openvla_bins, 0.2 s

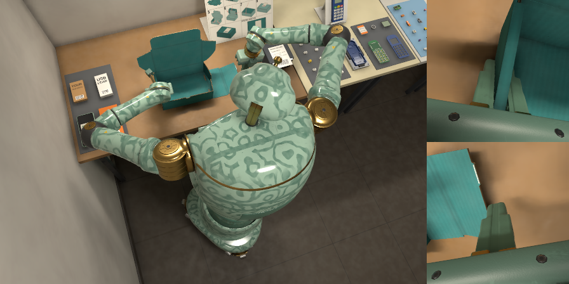R 138 -327 1400, -16 39 91, 94 -20 26, 0. L -245 -232 1385, -20 -21 96, 96 -26 14, 9. Base. Camera 2046, 4 -36 -93

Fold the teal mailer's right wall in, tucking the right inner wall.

127 138 154 128 128 128 0 128 128 128 128 128 128 19 128 128 128
